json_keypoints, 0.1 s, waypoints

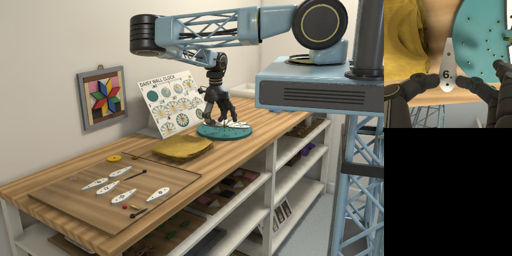R 481 -409 100, -1 -2 -100, -37 -93 3, 27, tips 0 -27 158, 30 95 176, 0 24 160, -30 95 176. Base. Camera 4 1023 583, 37 -87 -32, -93 -38 -3
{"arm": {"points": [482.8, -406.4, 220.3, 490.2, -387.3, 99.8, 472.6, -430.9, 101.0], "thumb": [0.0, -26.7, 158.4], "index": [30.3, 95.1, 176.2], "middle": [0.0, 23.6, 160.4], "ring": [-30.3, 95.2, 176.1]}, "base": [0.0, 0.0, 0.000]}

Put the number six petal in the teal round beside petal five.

{"arm": {"points": [421.4, -509.7, 215.3, 425.0, -498.0, 94.8, 416.7, -529.4, 95.9], "thumb": [0.0, -17.2, 153.4], "index": [30.3, 95.4, 176.3], "middle": [0.0, 9.6, 153.4], "ring": [-30.3, 95.0, 176.3]}}
